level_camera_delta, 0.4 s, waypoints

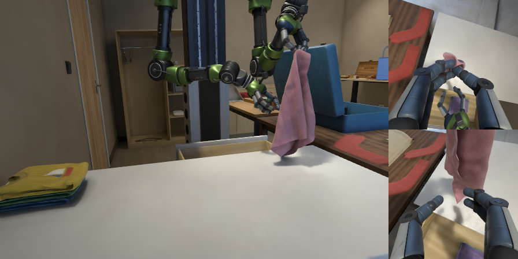R 307 164 967, 47 65 -60, -79 0 -61, 37, tips 0 -27 145, 12 27 146, -12 27 146. L 358 -42 882, 13 83 -54, -94 -8 -34, 0, tips 0 6 144, 12 -5 146, -12 -2 147. Base. Camera 1149, -1 24 97, 100 4 0

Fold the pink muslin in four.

R485499471498471498501t500500500i500500500m500500500 L500500500t500478487i500518491m500519489 B500500500
